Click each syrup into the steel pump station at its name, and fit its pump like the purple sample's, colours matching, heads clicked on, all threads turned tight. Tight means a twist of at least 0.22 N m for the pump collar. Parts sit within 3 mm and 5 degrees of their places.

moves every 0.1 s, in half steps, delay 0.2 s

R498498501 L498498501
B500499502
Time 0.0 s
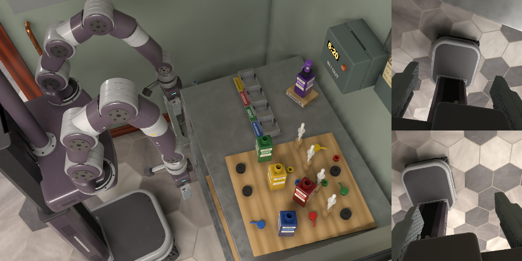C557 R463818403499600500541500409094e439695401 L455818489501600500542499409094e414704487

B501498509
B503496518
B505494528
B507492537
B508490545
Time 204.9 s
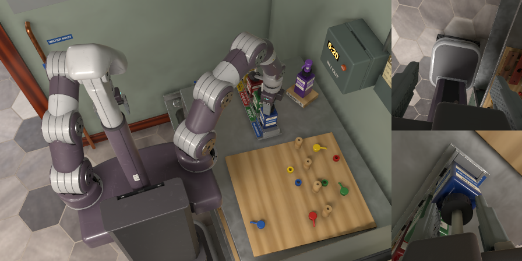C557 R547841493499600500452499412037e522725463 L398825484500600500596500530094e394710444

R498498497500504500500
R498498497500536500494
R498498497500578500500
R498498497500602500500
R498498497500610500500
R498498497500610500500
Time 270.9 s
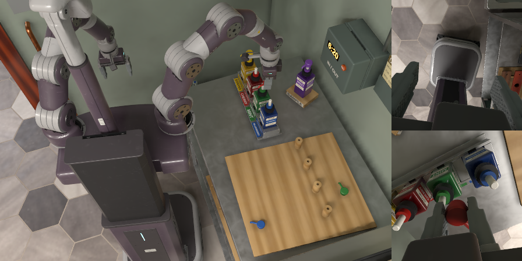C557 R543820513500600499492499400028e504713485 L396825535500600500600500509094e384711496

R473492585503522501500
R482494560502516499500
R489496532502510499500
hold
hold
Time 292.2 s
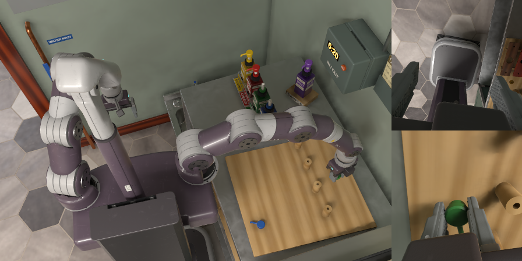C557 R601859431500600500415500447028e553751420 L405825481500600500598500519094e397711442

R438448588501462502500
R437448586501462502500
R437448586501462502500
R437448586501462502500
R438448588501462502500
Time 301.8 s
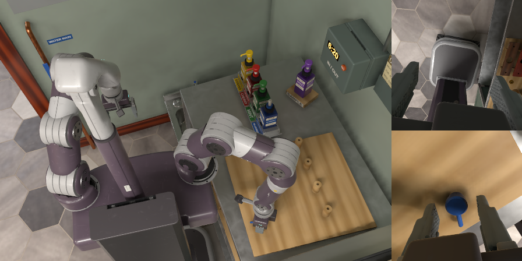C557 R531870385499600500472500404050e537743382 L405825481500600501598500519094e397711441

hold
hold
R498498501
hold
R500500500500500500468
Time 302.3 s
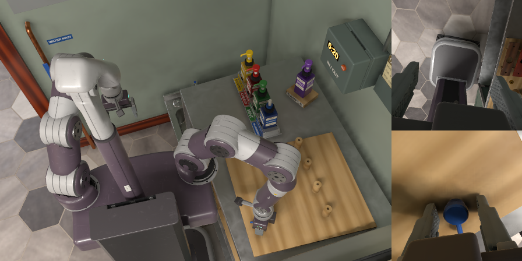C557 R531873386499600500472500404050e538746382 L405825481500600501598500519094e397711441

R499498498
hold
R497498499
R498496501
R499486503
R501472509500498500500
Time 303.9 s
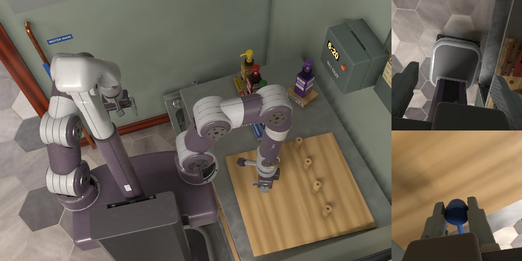C557 R536851421499600499489499401028e531722421 L405825481500600501598500519094e397711441

R514454603500486500500
R513450606500484500500
R515448609503484501500e476484526 Le501494506
R517450608503484501500
R516450606500486500500
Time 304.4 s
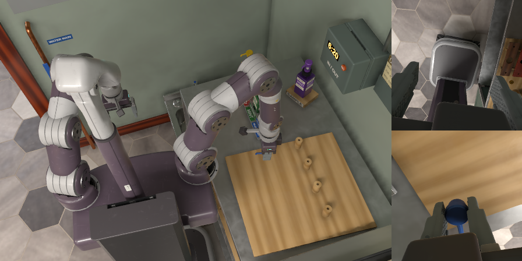C557 R540839447500600499502499400028e522714436 L405825481500600501598500519094e397711441

R517450604500486500500
R517450604503486501500
R517450604503484501500
R515452600502484499500
R515454593502486499500
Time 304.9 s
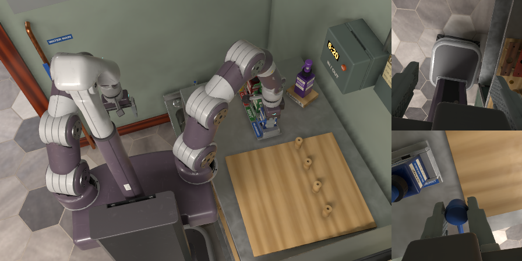C557 R544827475499600499515499401028e516712446 L405825481500600500598500519094e397711442

R510466568502490499500
R506478543
R501488518
R500494504
hold
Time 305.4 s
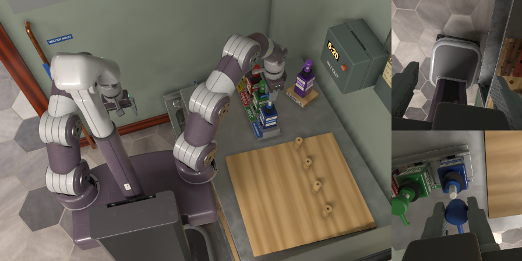C557 R547818493500600500524500403028e515714452 L405825481500600500598500519094e397710441

hold
R498508497500498500500e500516500 Le499508494
R496520498500496500500
R496528498
R499528498
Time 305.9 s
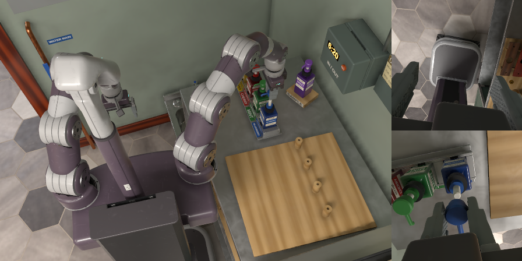C557 R547820493500600500524500403028e515717452 L405825481500600500598500519094e397712441

R499528498
R499522498
R499514498
R498514497
R498522497
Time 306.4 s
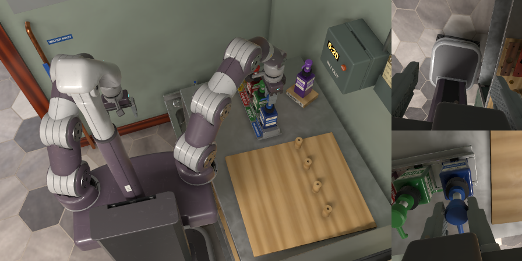C557 R547826494500600500525500403028e517720454 L405825481500600500598499519094e397711441

R496524498
R496526498
R496532498
hold
hold
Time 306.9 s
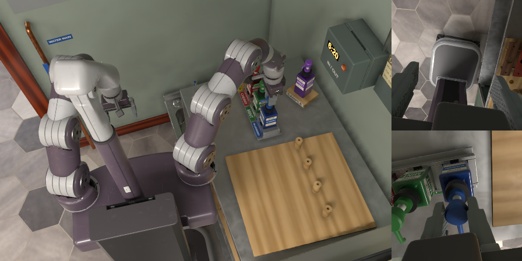C557 R547828493501600500525500403028e517722455 L405825481501600501598499519094e397711441

R496514498
R496506498
R496498498
R496494498
R496492498
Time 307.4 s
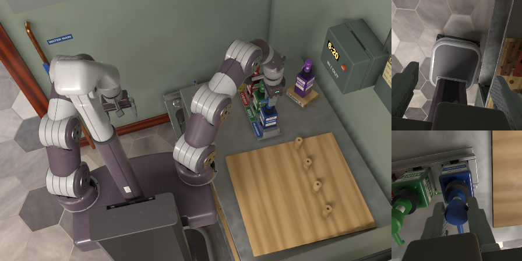C557 R547829493500600500525500403028e517722454 L405825481500600500598500519094e397711441

hold
hold
R498496497
hold
hold
hold
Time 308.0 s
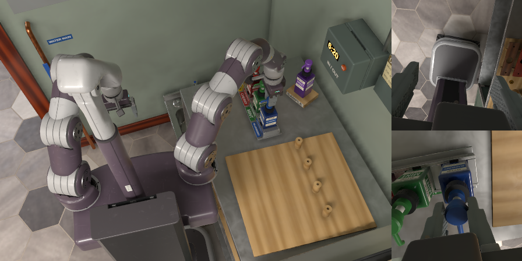C557 R547829493500600500525500403028e517721454 L405825481500600500598500519094e397711440

R498498497
hold
hold
hold
R498498497500500500522
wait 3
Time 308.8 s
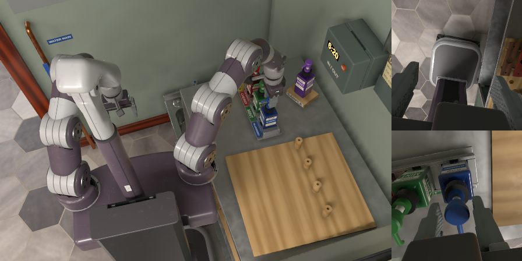C557 R547829493500600500525500403050e517722454 L405825481500600500598500519094e397711440

R499494498
R497480499
R492464498
R477446493
R462434487
R443430482
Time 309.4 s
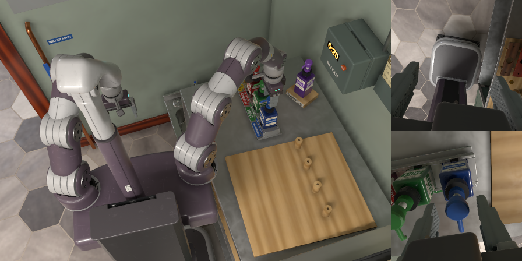C557 R546824493500600500525500403050e515717452 L405825481500600500598500519094e397711440

R429432477
R426438476
R431444478
R450458483499500503500
R470474488
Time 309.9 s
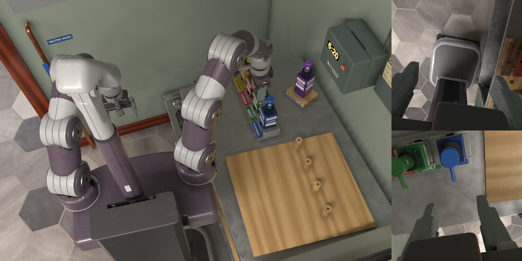C557 R530808489500600500525500403050e502703443 L405825481500600500598500519094e397711441

R485488495
hold
hold
R498498497
hold
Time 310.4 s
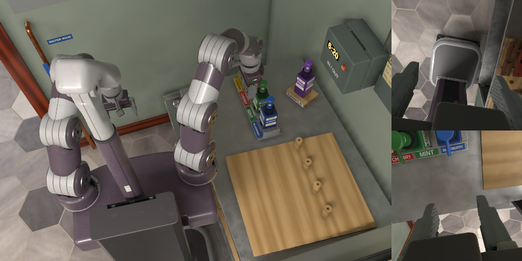C557 R525803487499600500525500403050e499701440 L405825481500600500598500519094e397711441

hold
hold
R498498497
hold
hold
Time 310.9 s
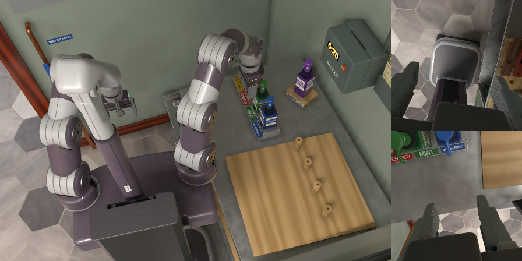C557 R525803487499600500525500403050e499701440 L405825481500600500598500519094e397711441

hold
hold
hold
hold
hold
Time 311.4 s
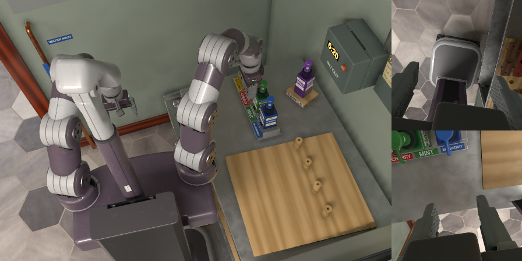C557 R525803487499600500525500403050e499701440 L405825481500600500598500519094e397711441

done
